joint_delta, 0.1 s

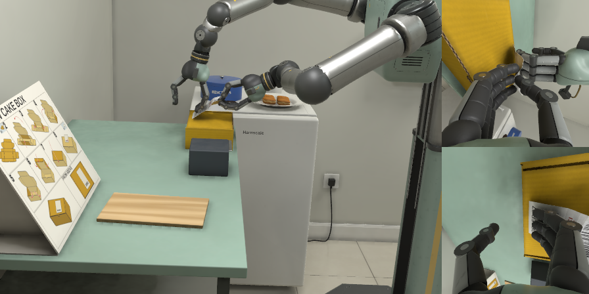R joints 103 0 -125 56 -59 18 -30, 719 -45 117, 24 1 -97, -97 -2 -24, 59, tips 0 -39 145, 23 38 146, 0 38 146, -23 37 146. L joints 62 24 -95 113 15 -80 -111, 598 -39 133, 87 -15 -47, 45 -17 88, 0, tips 0 7 144, 23 -3 145, 0 -7 147, -23 -3 146. Torso joints 802. Base. Camera 588 1847 559, 1 -95 -30, -100 -2 4

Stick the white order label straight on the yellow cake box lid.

R491498497493505497498501t500500500i500500500m500500500r500500500 L506498483494507504509500t500496498i500500500m500509496r500501500 B500500500
